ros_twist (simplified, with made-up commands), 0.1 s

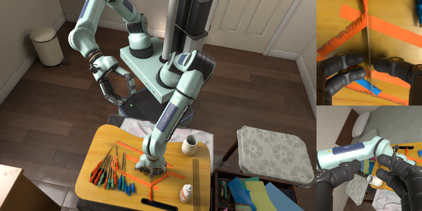R 494 388 665, -18 88 -43, 63 -23 -74, 29, tips 0 -27 177, 15 25 178, -15 25 178. L 481 569 256, 0 0 -100, 83 -56 0, 13, tips 0 19 159, 15 -17 160, -15 -17 160. Camera 756 863 1325, -41 -45 -79, -81 58 9

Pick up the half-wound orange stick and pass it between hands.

right_twist: {linear: {x: 0.000, y: 0.000, z: 0.000}, angular: {x: 0.00, y: 0.00, z: 0.00}}
right_gripper: {position: 0.028}
right_thumb: {thumb_x: 0.000, thumb_y: 0.000, thumb_z: 0.000}
right_index: {index_x: 0.000, index_y: 0.000, index_z: 0.000}
right_middle: {middle_x: 0.000, middle_y: 0.000, middle_z: 0.000}
left_twist: {linear: {x: 0.000, y: 0.000, z: 0.000}, angular: {x: 0.00, y: 0.00, z: 0.00}}
left_gripper: {position: 0.013}
left_thumb: {thumb_x: 0.000, thumb_y: 0.000, thumb_z: 0.000}
left_index: {index_x: 0.000, index_y: 0.000, index_z: 0.000}
left_middle: {middle_x: 0.000, middle_y: 0.000, middle_z: 0.000}
